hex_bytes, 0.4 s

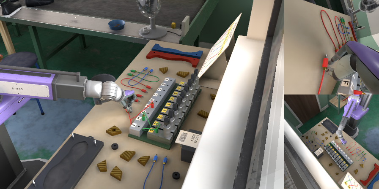R -100 947 1118, 37 93 -4, 11 0 99, 0, tips 14 38 122, 16 58 122, 6 36 87, -8 31 78, -18 32 70. Base. Camera 962, -3 61 79, 100 4 0

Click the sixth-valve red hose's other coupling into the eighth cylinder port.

8588026E6800800800FFF800800800800800800800800800800800800800800800800800800
